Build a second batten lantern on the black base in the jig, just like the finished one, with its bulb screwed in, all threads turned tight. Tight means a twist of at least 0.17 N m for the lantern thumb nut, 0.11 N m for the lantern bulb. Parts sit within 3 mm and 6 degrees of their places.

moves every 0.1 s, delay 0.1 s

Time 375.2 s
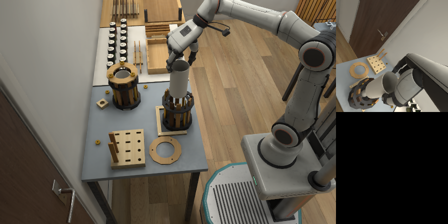C551 R511692465493599507413497450052t521516677i521614678m509564589r485561579l469560572e613623405

R500516499
R501510499
R501506499
Rt500518498
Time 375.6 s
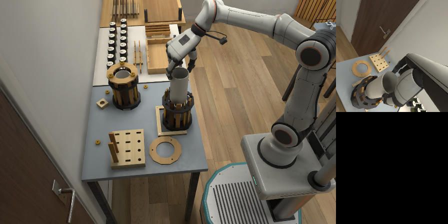C551 R511700465495600506413498450052t521516677i521614678m509564589r485561579l469560572e611624407

hold
hold
R501499500
hold
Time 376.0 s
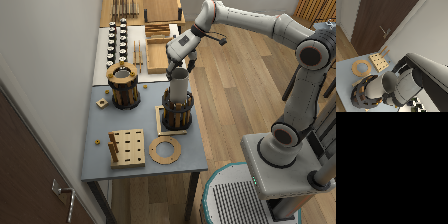C551 R511701465495600506413499450052t521515676i521614678m509564589r485561579l469560572e611624407

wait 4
R500499499
hold
hold
hold
R499503499
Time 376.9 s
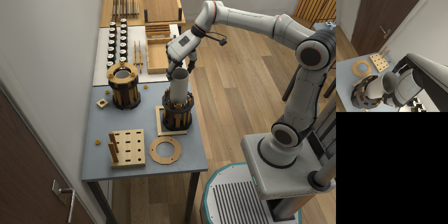C551 R511701465495600506413499450052t521515676i521614678m509564589r485561579l469560572e611624407

R499507499
R499510499
R500513499
R501521499
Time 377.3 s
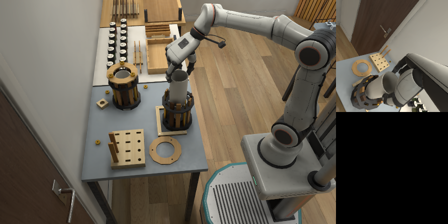C551 R510705465495600506413499450052t521516676i521614678m509564589r485561579l469560572e611624407

R501530500
R501537500
R501542500
R501541499
